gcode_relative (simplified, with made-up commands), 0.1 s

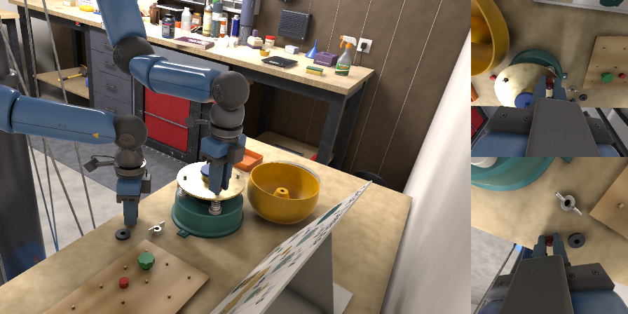R 392 31 15, 0 0 -100, 62 -78 0, 17. L 567 128 135, 0 0 -100, -18 -98 0, 17. Camera 904 -464 572, -40 79 -47, 85 51 12

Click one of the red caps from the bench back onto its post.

T1 G91 G1 X0.0 Y0.0 Z0.0 A0.0 B0.0 C0.0 S0.0
T2 G91 G1 X-1.4 Y0.3 Z-0.8 A0.0 B0.0 C0.0 S0.0
